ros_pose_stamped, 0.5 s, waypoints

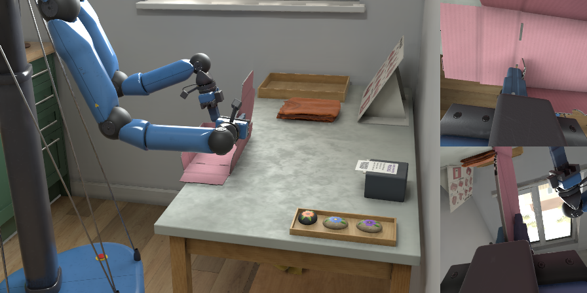R 590 -182 923, 42 91 -2, -91 42 8, 7. L 550 63 825, 23 -11 -97, -43 -90 0, 0. Base. Camera 269 -1942 1530, 13 92 -37, 99 -15 -3
right_pose: {position: {x: 0.5897, y: -0.1816, z: 0.9228}, orientation: {x: -0.361, y: 0.617, z: 0.401, w: 0.572}}
right_gripper: {position: 0.0065}
left_pose: {position: {x: 0.5505, y: 0.0633, z: 0.8248}, orientation: {x: 0.967, y: -0.220, z: 0.125, w: 0.029}}
left_gripper: {position: 0.0000}
base: {forward: 0.0000, left: 0.0000, turn_left: 0.000}

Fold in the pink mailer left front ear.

right_pose: {position: {x: 0.5897, y: -0.1816, z: 0.9208}, orientation: {x: -0.364, y: 0.623, z: 0.398, w: 0.567}}
right_gripper: {position: 0.0005}
left_pose: {position: {x: 0.5424, y: 0.0504, z: 0.8228}, orientation: {x: 0.968, y: -0.217, z: 0.123, w: 0.032}}
base: {forward: -0.0001, left: 0.0005, turn_left: 0.001}
